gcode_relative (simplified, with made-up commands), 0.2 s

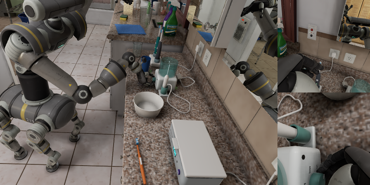R 789 135 41, 64 69 -33, 20 -57 -80, 20, tips 13 23 104, 20 55 106, 6 54 105, -8 34 53, -18 33 48. L 542 242 415, 60 -44 -66, -57 -82 2, 81, tips 13 10 103, 18 -89 104, 3 -89 105, -11 -90 102, -24 -88 86. Camera 925 -796 626, -18 78 -59, 95 29 10

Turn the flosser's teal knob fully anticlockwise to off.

T1 G91 G1 X-0.1 Y0.4 Z-0.2 A-5.3 B-2.1 C0.0 S4.9
T1 M100 (thumb) 0.3 1.6 -1.4
T1 M100 (index) -0.3 -1.6 -1.0
T1 M100 (ring) 0.0 -0.1 -1.4
T1 M100 (little) 0.4 0.0 -1.0
